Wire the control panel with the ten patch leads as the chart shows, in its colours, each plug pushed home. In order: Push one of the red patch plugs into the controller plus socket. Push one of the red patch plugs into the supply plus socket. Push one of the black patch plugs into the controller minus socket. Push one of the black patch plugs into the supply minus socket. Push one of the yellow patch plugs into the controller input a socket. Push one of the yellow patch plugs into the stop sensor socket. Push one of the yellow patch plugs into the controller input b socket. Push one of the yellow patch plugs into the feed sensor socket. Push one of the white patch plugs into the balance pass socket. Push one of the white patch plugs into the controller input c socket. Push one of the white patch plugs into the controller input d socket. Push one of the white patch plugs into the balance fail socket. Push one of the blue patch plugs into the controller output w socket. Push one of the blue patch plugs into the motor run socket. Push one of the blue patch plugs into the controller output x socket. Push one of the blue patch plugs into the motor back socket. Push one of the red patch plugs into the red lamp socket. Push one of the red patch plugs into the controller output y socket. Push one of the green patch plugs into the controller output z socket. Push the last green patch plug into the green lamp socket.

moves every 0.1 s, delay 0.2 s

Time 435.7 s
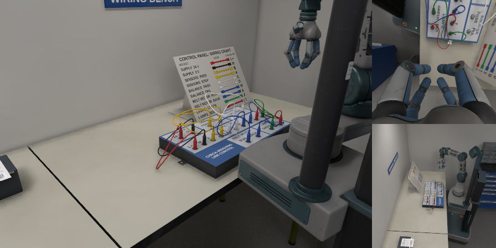C524 R612559528500600500494500600028t500477657i524500658m500524657r476500657e624491457

hold
hold
hold
hold
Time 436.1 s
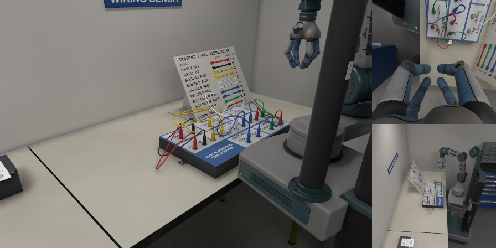C524 R612559528500600500493500600028t500477657i524500658m500524657r476500657e624491457

hold
hold
hold
hold
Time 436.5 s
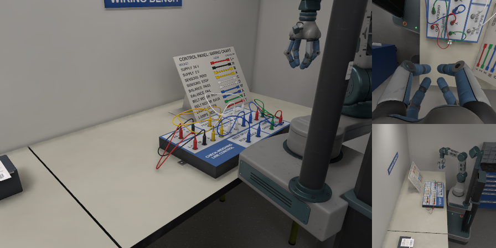C524 R612559528500600500493500600028t500477657i524500658m500524657r476500657e624491457

done
